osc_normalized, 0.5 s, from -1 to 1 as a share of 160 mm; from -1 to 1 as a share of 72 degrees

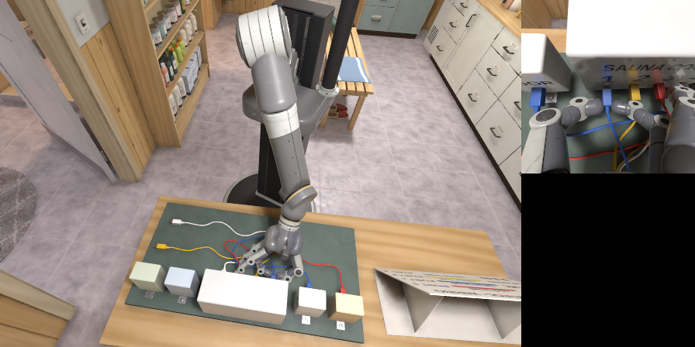R 582 282 57, 59 9 -80, 26 -96 8, 11, tips 0 -19 158, 30 107 170, 0 15 160, -30 106 171. Base. Camera 850 355 886, -56 -28 -78, -49 87 4

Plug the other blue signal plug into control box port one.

[0.000, 0.000, 0.000, 0.000, 0.000, 0.000, 0.78, 0.000, -0.013, 0.007, 0.000, 0.052, -0.038, 0.000, 0.025, 0.015, 0.000, 0.114, -0.100, 0.000, 0.000, 0.000]
